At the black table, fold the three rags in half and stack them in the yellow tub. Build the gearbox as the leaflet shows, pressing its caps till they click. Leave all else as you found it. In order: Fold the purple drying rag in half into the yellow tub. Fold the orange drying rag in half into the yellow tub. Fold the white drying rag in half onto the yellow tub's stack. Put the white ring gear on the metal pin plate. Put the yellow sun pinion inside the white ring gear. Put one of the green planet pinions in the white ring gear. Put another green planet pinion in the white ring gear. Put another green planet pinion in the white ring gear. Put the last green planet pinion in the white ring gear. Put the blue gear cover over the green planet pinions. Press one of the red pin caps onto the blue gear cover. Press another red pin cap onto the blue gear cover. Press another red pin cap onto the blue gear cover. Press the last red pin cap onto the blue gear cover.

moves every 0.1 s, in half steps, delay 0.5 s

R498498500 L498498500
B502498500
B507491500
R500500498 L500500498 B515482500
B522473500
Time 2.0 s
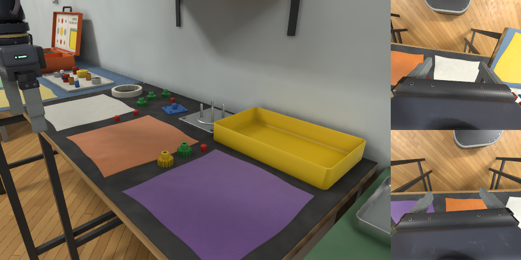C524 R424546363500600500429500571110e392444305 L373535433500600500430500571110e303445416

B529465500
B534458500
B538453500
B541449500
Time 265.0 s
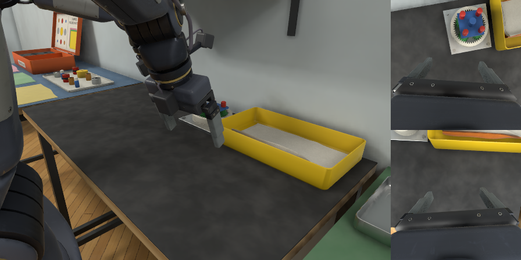C524 R497557372524593529577500436110e465471285 L476557437536591518545500411110e378483427

L419496487500488502500
L431496490500490502500
L453496492500494502500
L476498496
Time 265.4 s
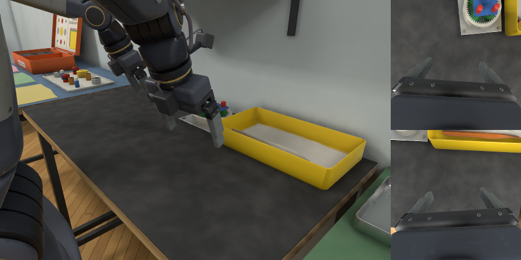C524 R497557372524593529577500436110e465471285 L461557435534592520552500414110e367478420

hold
L498500500
hold
hold
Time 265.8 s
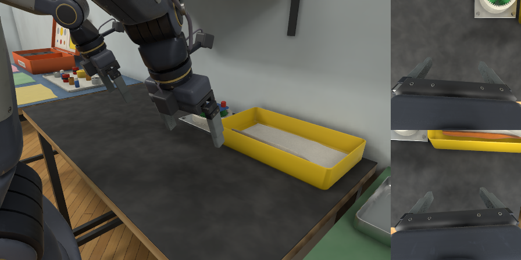C524 R497557372524592529577500436110e466471285 L445556432531592522559500419110e355473406

hold
hold
hold
hold
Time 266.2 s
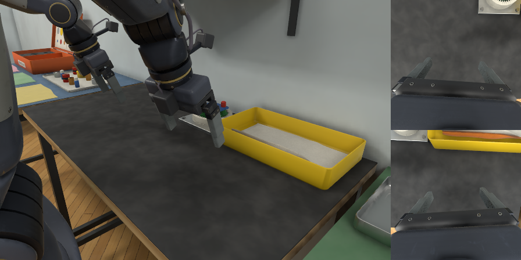C524 R497557372524593529577500436110e466471285 L442556432530593522559500420110e354472403

hold
hold
hold
hold
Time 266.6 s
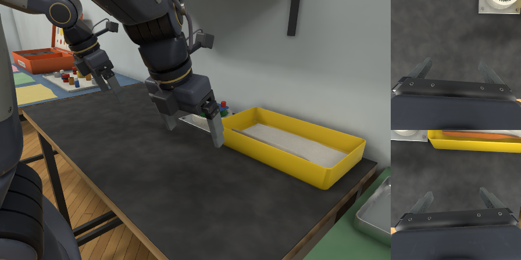C524 R497557372524592529577500436110e466471285 L442556432530593522559500420110e354472403

hold
hold
hold
hold
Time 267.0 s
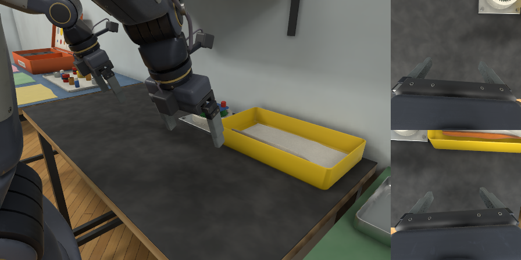C524 R497557372524592529577500436110e466471285 L442556432530593522559500420110e354472403

done
